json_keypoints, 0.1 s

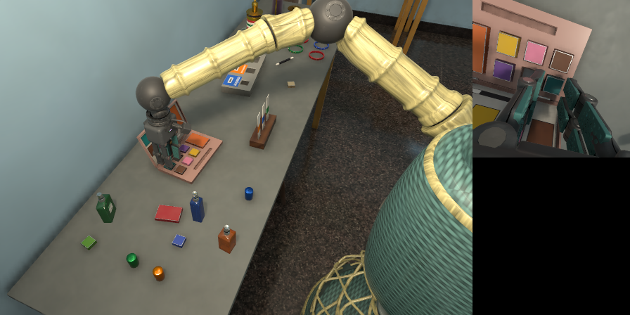R 762 261 53, 0 -1 -100, -27 96 -1, 31. Camera 150 632 795, 45 -50 -74, -74 -67 0
{"arm": {"points": [761.7, 262.4, 172.5, 768.6, 237.2, 52.7, 754.7, 285.8, 52.4]}}

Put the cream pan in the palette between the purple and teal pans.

{"arm": {"points": [759.7, 229.8, 201.3, 769.2, 198.5, 81.5, 750.1, 259.2, 81.1]}}
